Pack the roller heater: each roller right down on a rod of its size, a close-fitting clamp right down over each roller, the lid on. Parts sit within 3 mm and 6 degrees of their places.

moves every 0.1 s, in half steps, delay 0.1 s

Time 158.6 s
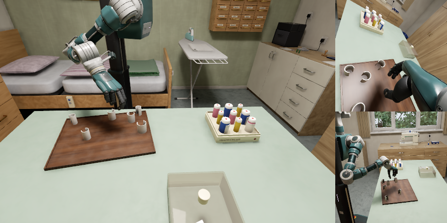C533 R444589404500600499583500444037t515521624i524573625m506573625r490540566l479539560e380556482

R395506515502496500500
R395508515502496500500e473446543
R393510515500496502500e454412533
R394514513500496502500e460420527
R398520514
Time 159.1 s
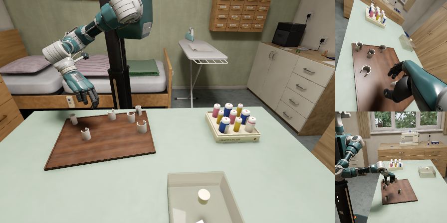C533 R415591408499600500585501447037t515521624i524573625m506573625r490540566l479539560e375546497

R408528513500498500500
R424534511500498500500
R445538507
R467538506500498502500e499500494
R485530504
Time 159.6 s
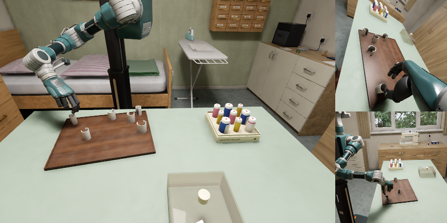C533 R394600410500600500586500449037t515521624i524573625m506573625r490540566l479539560e374541500

hold
hold
hold
R504512502
R504524502e497500492
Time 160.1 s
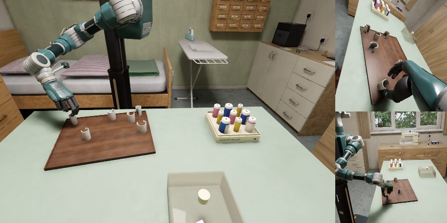C533 R392602410499600500586501449037t515521624i524573625m506573625r490540566l479539560e374541500

R504530502e495496489
R502528500500500500500e497500490
R502520500e499502490
R502512500e497498492
R502506502
